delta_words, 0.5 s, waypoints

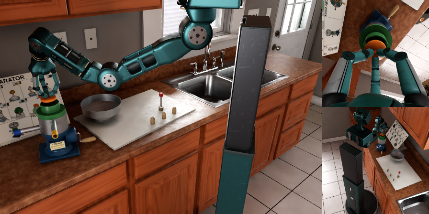R -449 468 1002, 0 100 0, 59 0 -81, 8, tips 0 -13 151, 10 6 151, -11 6 151. Base. Camera 752, 0 46 89, 100 -1 0

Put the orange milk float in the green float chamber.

R right 2 down 13 near 1 tipaway 1 tipleft 1 close 8t500511494i488493493m512491492 B500500500
